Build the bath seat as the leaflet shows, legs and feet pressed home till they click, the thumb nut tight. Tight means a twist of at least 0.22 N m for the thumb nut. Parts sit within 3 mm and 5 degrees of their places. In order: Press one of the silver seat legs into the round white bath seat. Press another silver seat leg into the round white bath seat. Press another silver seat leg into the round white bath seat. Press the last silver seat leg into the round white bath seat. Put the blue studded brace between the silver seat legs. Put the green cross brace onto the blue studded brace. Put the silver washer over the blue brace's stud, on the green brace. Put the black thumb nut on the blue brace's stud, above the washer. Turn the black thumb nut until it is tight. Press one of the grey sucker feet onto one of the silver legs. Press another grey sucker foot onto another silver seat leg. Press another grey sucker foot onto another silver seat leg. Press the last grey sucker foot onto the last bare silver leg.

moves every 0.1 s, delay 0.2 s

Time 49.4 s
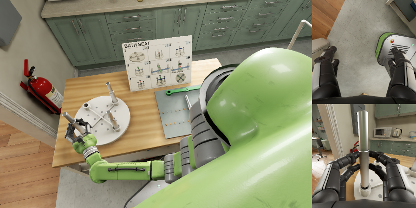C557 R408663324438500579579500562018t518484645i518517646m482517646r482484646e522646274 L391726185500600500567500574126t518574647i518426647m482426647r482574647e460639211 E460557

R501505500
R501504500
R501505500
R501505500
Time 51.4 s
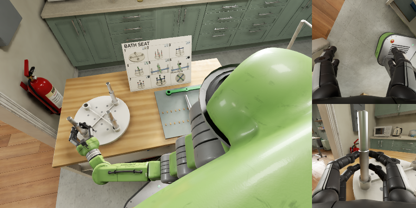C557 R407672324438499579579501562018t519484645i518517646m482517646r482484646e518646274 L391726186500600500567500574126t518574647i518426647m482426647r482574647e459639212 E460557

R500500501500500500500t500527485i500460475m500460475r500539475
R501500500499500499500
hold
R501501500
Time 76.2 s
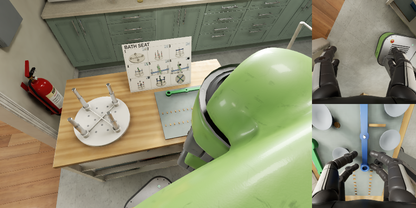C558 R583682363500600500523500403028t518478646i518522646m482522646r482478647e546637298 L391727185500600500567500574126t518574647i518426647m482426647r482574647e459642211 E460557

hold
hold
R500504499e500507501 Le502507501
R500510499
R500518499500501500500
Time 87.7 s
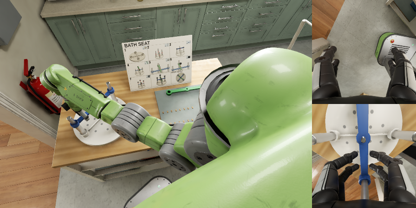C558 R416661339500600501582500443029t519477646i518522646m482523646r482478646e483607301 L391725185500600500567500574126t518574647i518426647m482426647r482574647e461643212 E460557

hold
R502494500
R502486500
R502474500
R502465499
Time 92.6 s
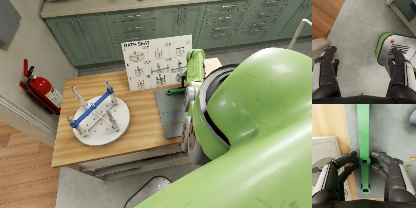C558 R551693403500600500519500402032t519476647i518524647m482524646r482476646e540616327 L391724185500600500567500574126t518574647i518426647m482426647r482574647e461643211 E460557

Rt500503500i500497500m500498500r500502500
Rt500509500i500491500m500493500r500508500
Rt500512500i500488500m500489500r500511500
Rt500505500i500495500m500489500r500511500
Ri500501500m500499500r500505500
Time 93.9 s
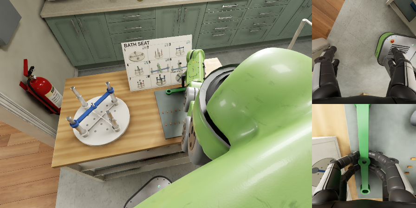C558 R551693403500600501519501402013t519486646i518516646m482516646r482486646e540617327 L391724185500600500567500574126t518574647i518426647m482426647r482574647e461643211 E460557

hold
R500499498
R499499498
R499499498
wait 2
R500493498
R500487498
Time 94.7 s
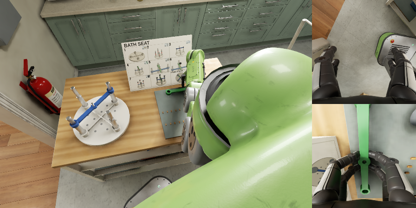C558 R551693403500600501519501402013t519486646i518516646m482516646r482486646e540617327 L391724185500600500567500574126t518574647i518426647m482426647r482574647e461643211 E460557

R499476498
R496467497500501500500
R487461493500504500500
R476460488500507501500
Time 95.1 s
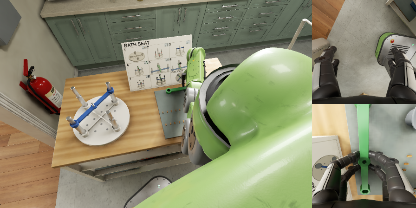C558 R551688402500600501519501402013t519486646i518516646m482516646r482486646e540616326 L391724185500600500567500574126t518574647i518426647m482426647r482574647e461643211 E460557

R464463482500510501500
R454467479499512501500
R449470477499513501500e482495481 Le501500500
R447471476499513502500e482495483
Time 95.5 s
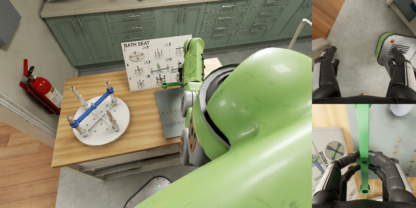C558 R540671397499600502508502400013t519486646i518516646m482516646r482486646e534614318 L391724185500600500567500574126t518574647i518426647m482426647r482574647e461643211 E460557

R447471476499512502500e483493484 Le499500500
R447471478499511501500
R446471479498509501500
R446471479498508501500
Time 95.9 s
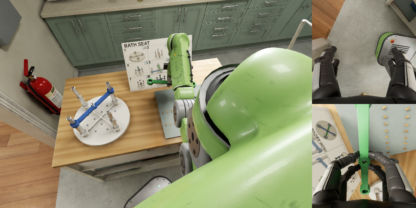C558 R521661389498600503492502400013t519487646i518516646m482516646r482486646e528613312 L391725185500600500567500574126t518574647i518426647m482426647r482574647e461644211 E460557

R446471480498507501500
R446471479498507500500
R446471479498507500500
R445473479498507501500
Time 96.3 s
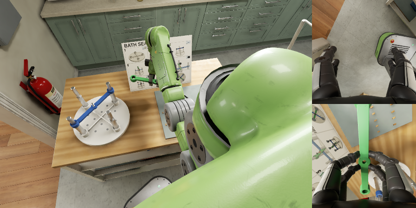C558 R499650381498600501480501402013t519487646i518516646m482516646r482486646e521609309 L391725185500600500567500574126t518574647i518426647m482426647r482574647e461644211 E460557

R445477479499507501500
R445482478499508500500e476483499 Le500501500
R444488476499509500500e475485499
R443493475499509500500e474488498
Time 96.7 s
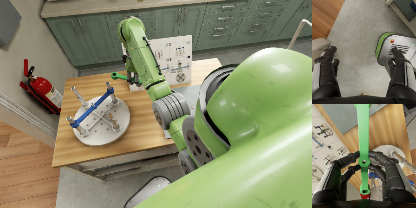C558 R476639372498600500470499405013t519487646i518516646m482516646r482486646e512603309 L391725185500600500567500574126t518574647i518426647m482426647r482574647e461644211 E460557

R443497474500509500500e473488497 Le499499500
R442498474501509500500e471491497
R443500474501509500500e469495499
R445500476500509501500e467499500 Le500501500
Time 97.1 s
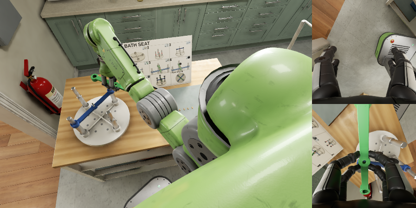C558 R452636362500600499458499409013t519487646i518516646m482516646r482486646e501597308 L391726185500600500567500574126t518574647i518426647m482426647r482574647e461644211 E460557

R454503480500508501500
R465506485500506501500
R480508490500504501500
R491506495
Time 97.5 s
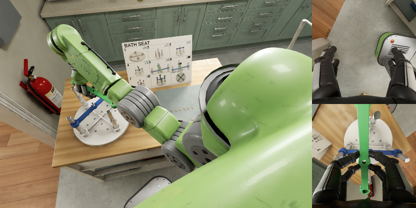C558 R430636353501600500447500415013t519487646i518516646m482516646r482486646e488595307 L391725185500600500567500574126t518574647i518426647m482426647r482574647e462644212 E460557

R499504499
hold
hold
hold
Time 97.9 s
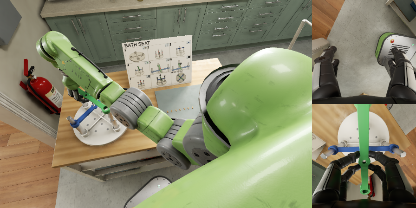C558 R423639350500600500444500417013t519487646i518516646m482516646r482486646e484597307 L391725185500600500567500574126t518574647i518426647m482426647r482574647e462644212 E460557

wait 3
R502499500
Rt500529484i500457472m500459473r500539475
hold
hold
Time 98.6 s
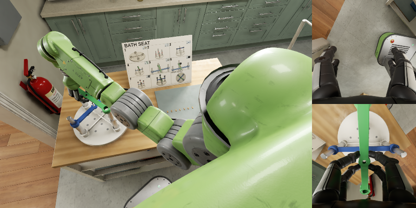C558 R424639350500600500444500417013t519486646i518515646m482515646r482486646e485597307 L391725185500600500567500574126t518574647i518426647m482426647r482574647e461644212 E460557

R502500500
R503502500
R504503500500500499500
R504503500
R503503500
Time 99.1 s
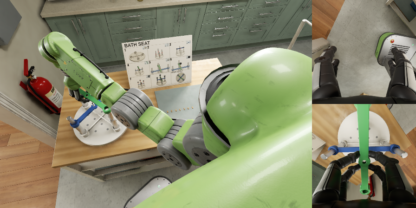C558 R424640350500600500444500417013t519486646i518515646m482515646r482486646e485597307 L391725185500600500567500574126t518574647i518426647m482426647r482574647e461644212 E460557

R502504500
R501504500
R501504500
R502505499
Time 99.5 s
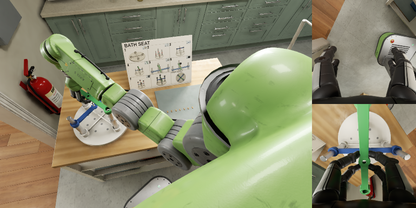C558 R425642350501600500444500417013t519486646i518515646m482515646r482486646e485598307 L391725185500600500567500574126t518574647i518426647m482426647r482574647e461644212 E460557

R502505499
R502506499
R502506500
R502506500
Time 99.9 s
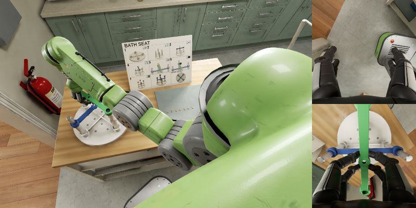C558 R425644350501600500444500417013t519486646i518515646m482515646r482486646e485600307 L391725185500600500567500574126t518574647i518426647m482426647r482574647e462644212 E460557

R502505500
R502505500
R502505500
R502505500
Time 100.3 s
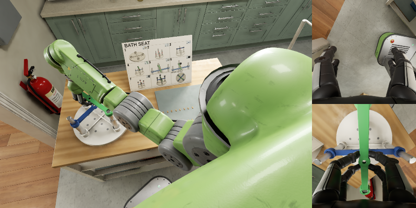C558 R425646350501600500444500417013t519486646i518515646m482515646r482486646e485601307 L391725185500600500567500574126t518574647i518426647m482426647r482574647e462644212 E460557

R502505500
R502505500
R502505500
R502505500
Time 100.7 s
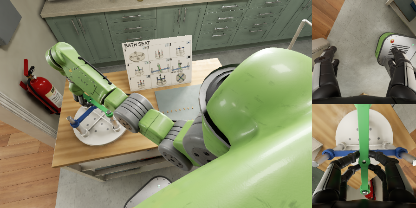C558 R425649350501600500444500417013t519486646i518515646m482515646r482486646e486603307 L391725185500600500567500574126t518574647i518426647m482426647r482574647e462644212 E460557

R502505500
R502505500
R502505500
R502505500
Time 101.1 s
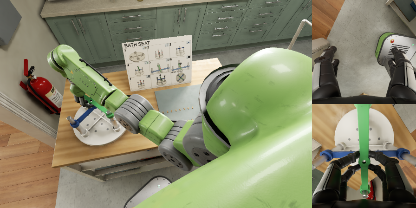C558 R424651350501600500444500417013t519486646i518515646m482515646r482486646e486604307 L391725185500600500567500574126t518574647i518426647m482426647r482574647e462644212 E460557

R502505500
R503505500
R502505500
R502506500
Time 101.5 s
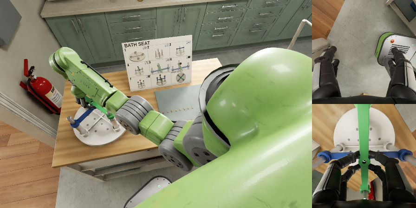C558 R425654350501600500444500417013t519486646i518516646m482515646r482486646e486606307 L391725185500600500567500574126t518574647i518426647m482426647r482574647e462644212 E460557

R502506500
R503505500
R503505500
R502505500
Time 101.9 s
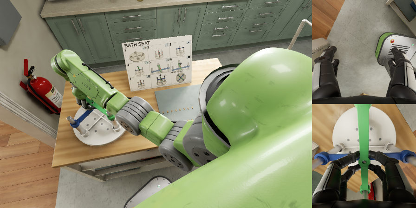C558 R425656350501600500444500417013t519486646i518516646m482515646r482486646e486607307 L391725185500600500567500574126t518574647i518426647m482426647r482574647e462644212 E460557

R502506500
R502505500
R503505500
R503504500
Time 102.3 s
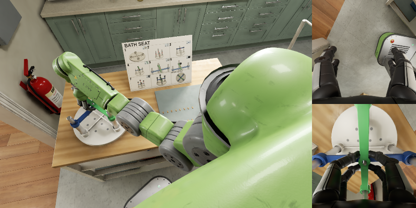C558 R425658350501600500444500417013t519486646i518516646m482515646r482486646e486608306 L391725185500600500567500574126t518574647i518426647m482426647r482574647e462644212 E460557

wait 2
R502498500t500522489i500465481m500467482r500531483
R502497500t500508497i500487496m500488496r500512496
Rt500499500i500500501m500500501r500500501
Rt500499500i500501500m500501500r500499500
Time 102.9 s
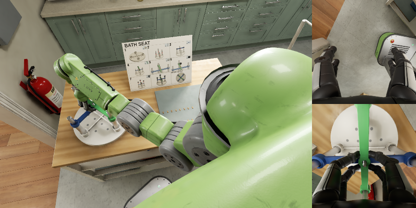C558 R425659350501600500444500417014t519486646i518516647m482516646r482486646e487609306 L391725185500600500567500574126t518574647i518426647m482426647r482574647e462644212 E460557

Rt500498499i500501499m500501499r500499499
R502498500t500498500i500501499m500501499r500498499
Rt500494500i500505499m500504499r500494499
Rt500492500i500508499m500508500r500491500
